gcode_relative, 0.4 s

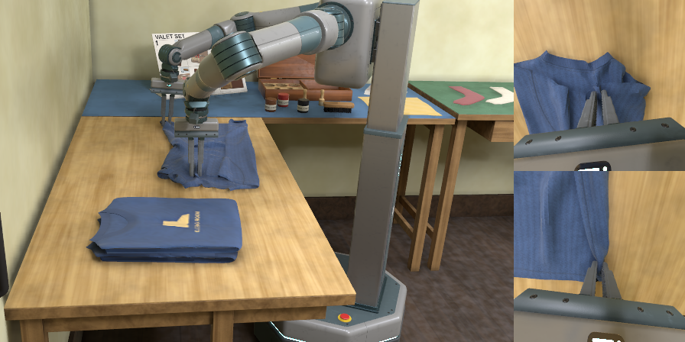R 695 30 20, 6 3 -100, 89 45 7, 12. L 397 430 17, 0 1 -100, 90 45 0, 12. Base. Camera -289 2004 710, 28 -89 -37, -95 -32 5

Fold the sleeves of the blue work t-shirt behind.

T1 G91 G1 X-0.8 Y0.2 Z0.0 A-0.1 B0.1 C0.0 S6.1
T2 G91 G1 X-0.5 Y-0.6 Z0.1 A-0.2 B0.1 C0.0 S6.3
